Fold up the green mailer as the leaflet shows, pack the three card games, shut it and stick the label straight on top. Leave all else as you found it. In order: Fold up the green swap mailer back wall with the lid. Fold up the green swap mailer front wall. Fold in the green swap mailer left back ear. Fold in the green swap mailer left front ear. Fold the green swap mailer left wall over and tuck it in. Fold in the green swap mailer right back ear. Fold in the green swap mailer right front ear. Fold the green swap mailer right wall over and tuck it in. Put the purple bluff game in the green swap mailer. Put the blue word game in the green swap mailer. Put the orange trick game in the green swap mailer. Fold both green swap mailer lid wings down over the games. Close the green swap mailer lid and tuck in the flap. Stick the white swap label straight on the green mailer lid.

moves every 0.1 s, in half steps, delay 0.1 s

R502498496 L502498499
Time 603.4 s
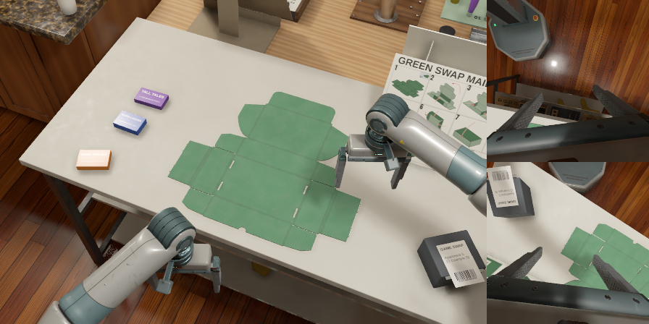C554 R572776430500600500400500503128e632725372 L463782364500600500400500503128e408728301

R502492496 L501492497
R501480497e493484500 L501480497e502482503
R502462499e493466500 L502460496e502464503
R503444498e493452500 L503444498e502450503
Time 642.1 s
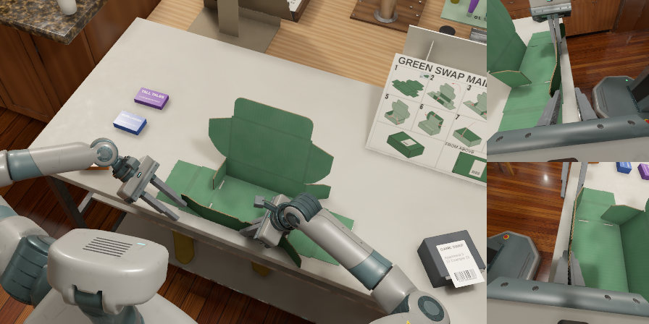C554 R495818419448582524539498592003e586768340 L452816434570564469460500408049e328757421

L569494495
L573492474
L571490463500500500500
L567490461
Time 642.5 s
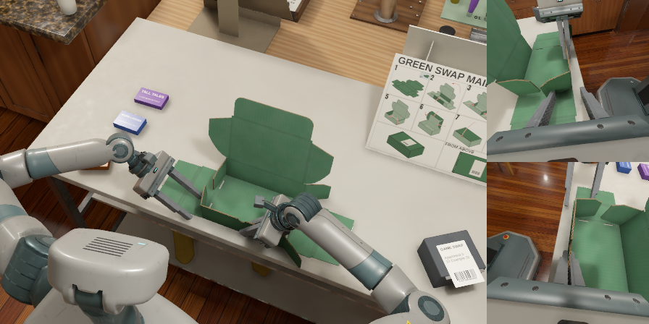C554 R495818419448582524539498592003e586768340 L463815435570565470461500408062e337764425

L560492467
L553494471500500500460
L534496483500500500460
L516498491500500500460
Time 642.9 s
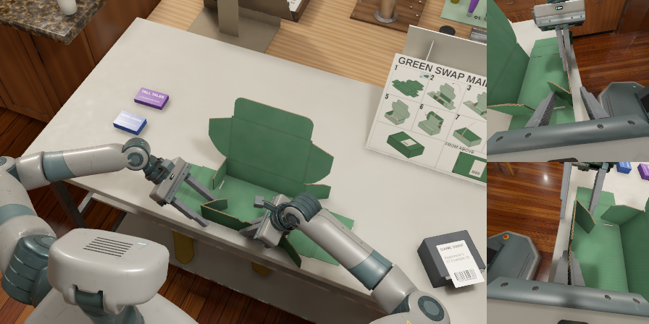C554 R495818419448582524539498592003e586768340 L474814429570565470461500408058e345769429

L502498496500500500488
hold
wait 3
L499500503
hold
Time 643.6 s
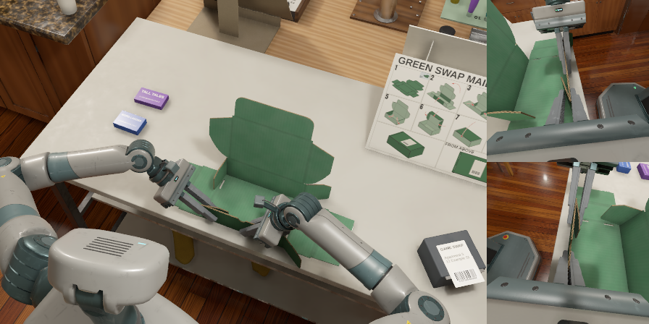C554 R495818419448582524539498592003e586768340 L476814428570565470461500408015e346770429

hold
hold
L482486508500500500521
L464470518500500500533
L439450531
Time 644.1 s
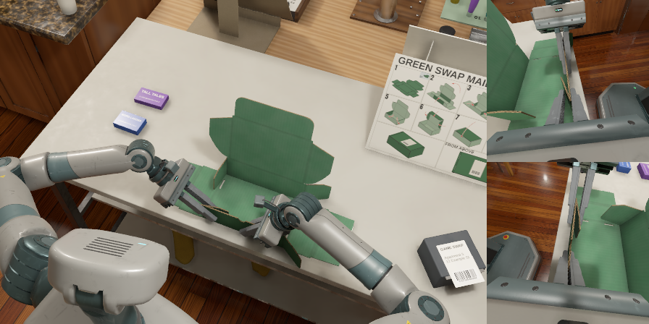C554 R495818419448582524539498592003e586768340 L476814429570565470461500408019e346769429

L423444536502504499489
L420460526519516493500
L425484511540530486483
L436500498556540481500
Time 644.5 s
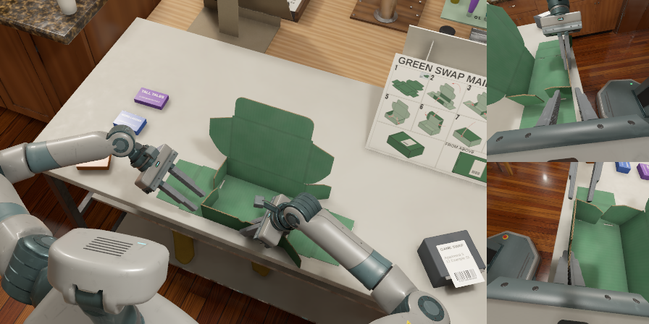C554 R495818419448582524539498592003e586768340 L463805435570565471458504409037e335759426

L442504497564544479492
L446504495566548478500
L446506495567548477492
L447506496568548478500
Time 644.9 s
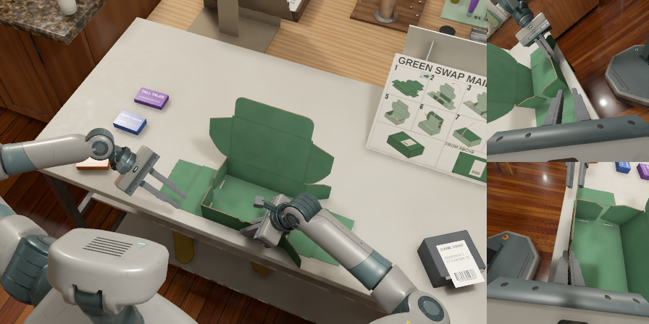C554 R495818419448582524539498592003e586768340 L451805434572566476440542432022e324751420

L448508498570546480494
L448510503574536487500
L451514503576526495494
L461512504564514499500
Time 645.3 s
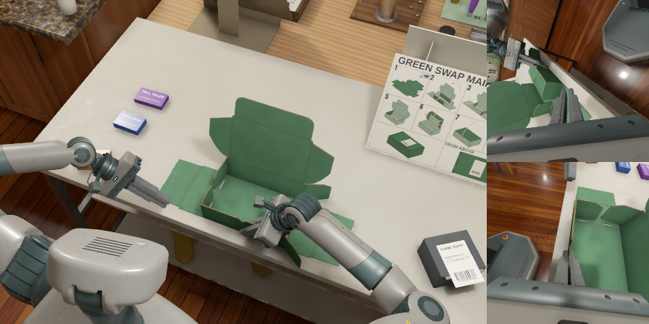C554 R495818419448582524539498592003e586768340 L441807434575565485434571476006e316739413

L473510505548508502500
L480508505536504502500
L482508506533502501500
L484508505533502501500
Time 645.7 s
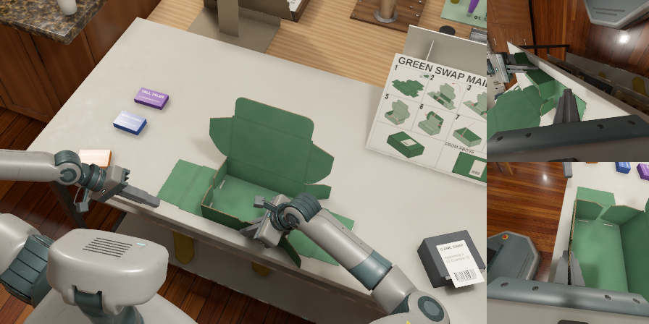C554 R495818419448582524539498592003e586768340 L435809436574567503433574506000e313727410

R501512497 L486508504531502501500
R501508497501500502500 L489508504529502502500
R501504497502500503500 L489508504526502501500
R501500497501500506500 L489506504526502501500
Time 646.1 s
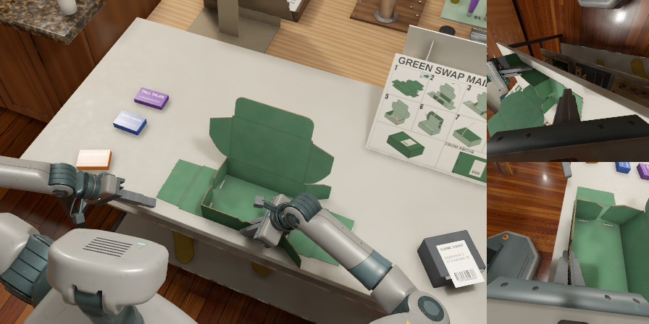C554 R495818419448582524539498592003e586768340 L432811437574566515433571521000e312724409

R501496497502500508500 L489506504526502501500
R501492497503500510500 L489506504526502501500
R501490497505500509500 L489508504526502501500
R500490496505500509500 L484510505529502502500
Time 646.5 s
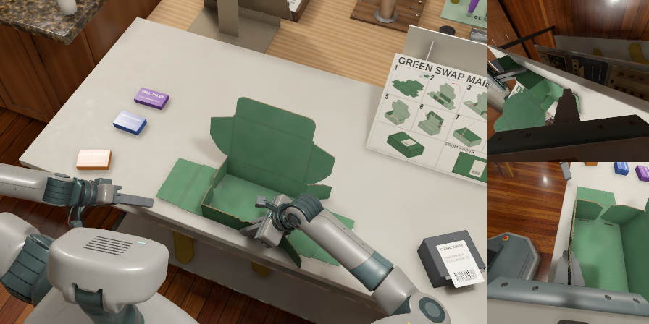C554 R495818419447581525539498592003e587769339 L430813438574563523433567532000e311724407

R500490496503500510500 L482512508532502502500
R500490496503500510500 L478514510533502501500
R501488497503500510500 L478514510533502501500
R502490499502502508500 L497512515526502501500
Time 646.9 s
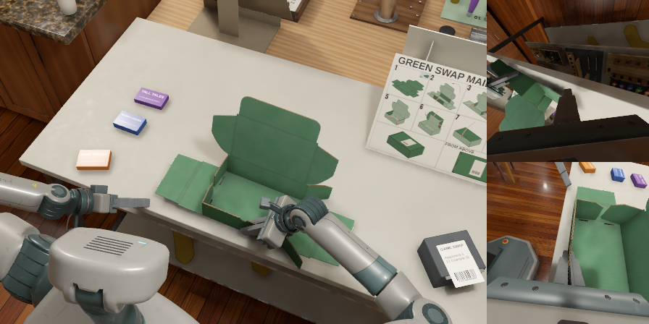C554 R495816419443577526539498592003e588770336 L427815440574558535433558546000e310725406

L531508526
L556506537
R501500497501500502500 L570504540
R499510498497500495500 L559492533
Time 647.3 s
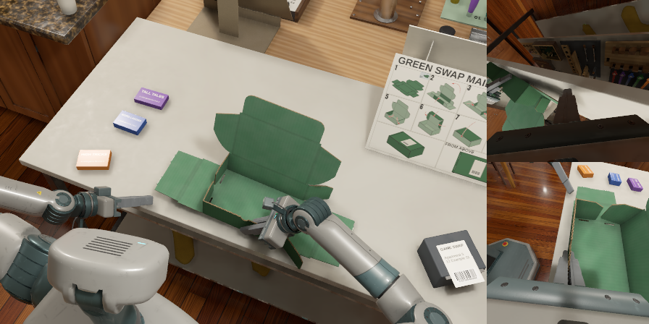C554 R495815419441576527540498592003e588770335 L429817444574554541433553552000e312731409

R496524498494500485500 L540478521
R496528498493500481500 L523472512497502499500
R495520496 L512474505493504500500
R497512495 L508480502490506499500
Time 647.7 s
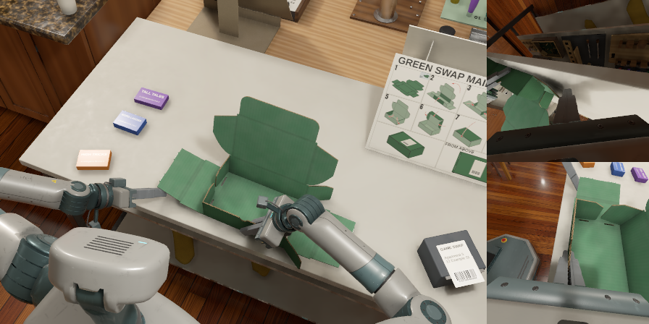C554 R495818420448581526541497591003e587769338 L439815449574554540433553552000e315737413

R499510494 L507482500487506498500
L508482502486506496500
R499512494 L507482500486506496500
R499514494 L507482500486508499500
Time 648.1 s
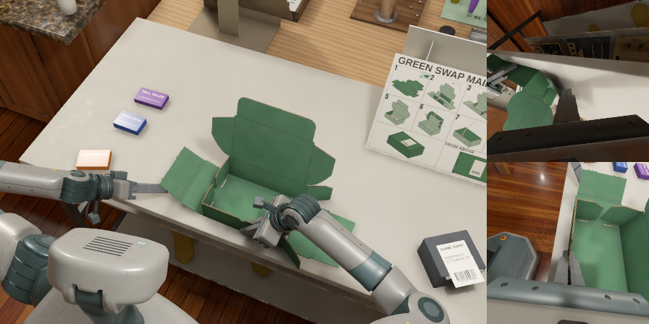C554 R495818420449582526541497591003e586769339 L440812450576556533436557550000e315735413

L507482500486508499500
R499516494 L507482500486506499500
L507482500486506496500
R499518494 L510478501486506499500
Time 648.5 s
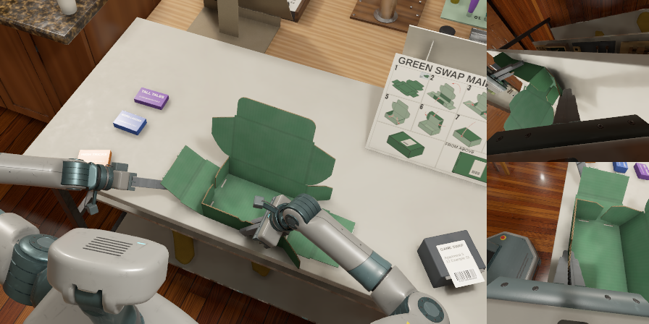C554 R495818420449582526541497591003e586769339 L441809451578558524438562548000e315733413

L517472502483508503500
L523468500480510505500
L527468498478510506500
L526466497479510508500
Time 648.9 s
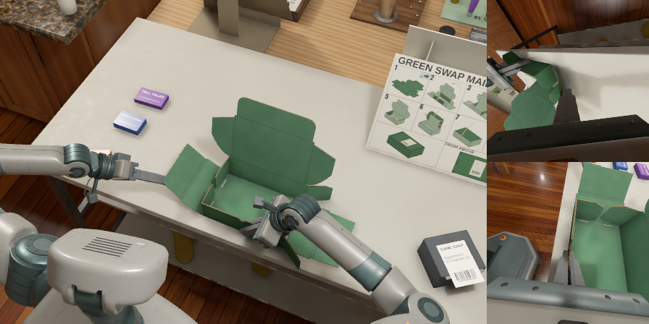C554 R495818420449582526541497591003e586769339 L443805451578561515440566544000e317732415

L531464498477510509500e531502537
Re498502501 L552454497468514516500e561508564
L573444499461518528500
L593444492460518539500
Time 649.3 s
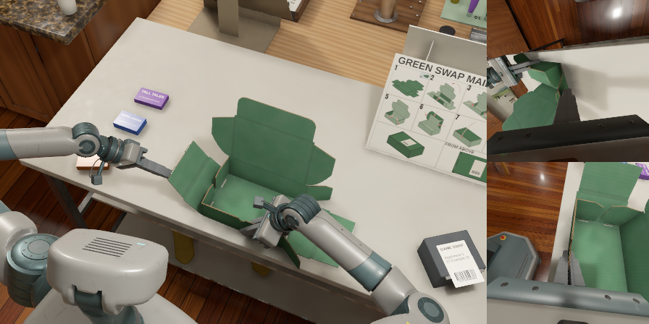C554 R495818420449582526541496591003e586769339 L449798451574567499438569537000e322733422

L600452485472514547500
L601468475491508552500
L595484472509502551510e665472591
L569508476514500540500e632472564
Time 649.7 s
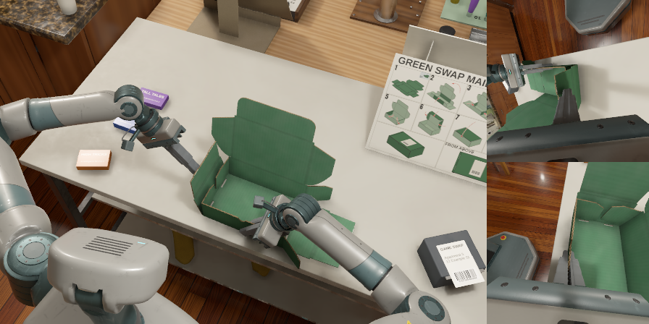C554 R495818420449582526541497591003e587768340 L466790449553582479424557532000e348734442

R499518494498496501500 L542526485514498529525
L517538493510498522500
L506538499508500518516
L498538501507500519500
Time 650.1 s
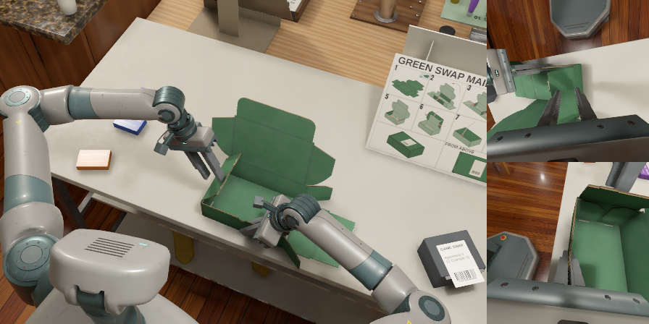C554 R495818420449582526541497591003e587768340 L475793446534593486414536536035e368730451

L498534501507500517505
L507532496508500518500
L514530492508500518500
L516530491507500517500
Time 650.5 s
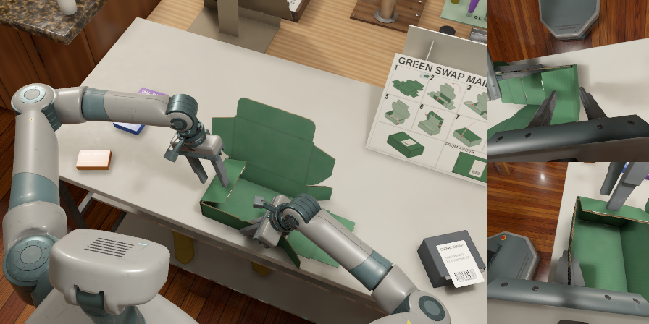C554 R495818420449582526541497591003e587768340 L476799446523597491411525537057e375730453

L509530495506500515494
L502530499505500513500
L497526499505500513500
L497518499503500510500
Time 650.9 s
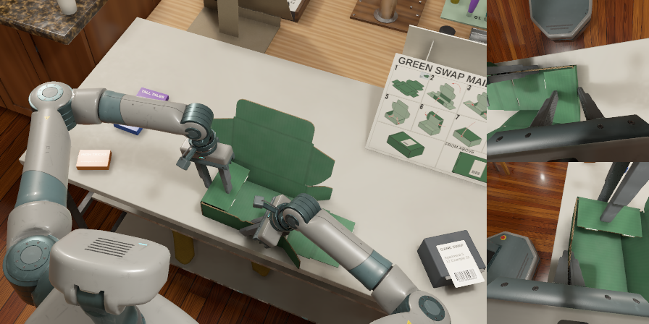C554 R495818420449582526541497591003e587768340 L478804445515599494409516538051e384731455

hold
hold
L500502500
hold
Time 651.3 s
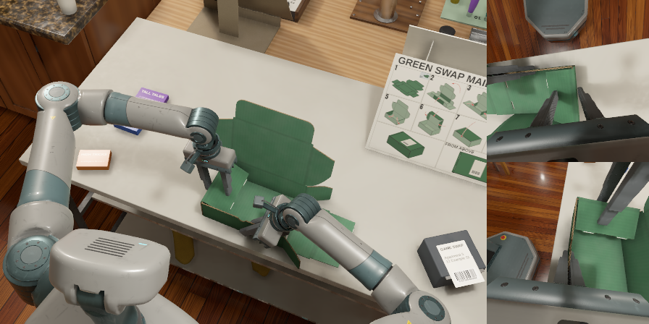C554 R495818420449582526541497591003e587768340 L477806445510599496408510538051e387731455

hold
hold
L497510499501500506494
L494522501504500511493
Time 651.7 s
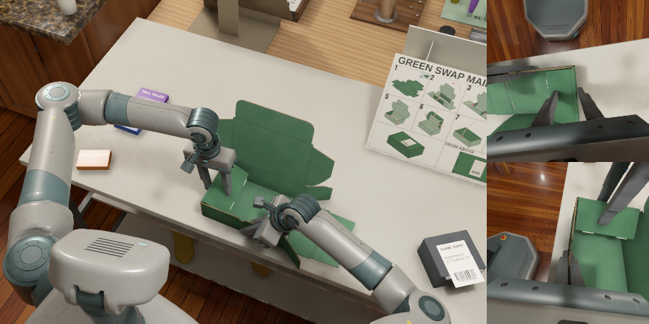C554 R495818420449582526541497591003e587768340 L477806445510599496408510538051e387731455

L492538502506500515500
L492550502505500513496
L491554501503500510500
L488552503
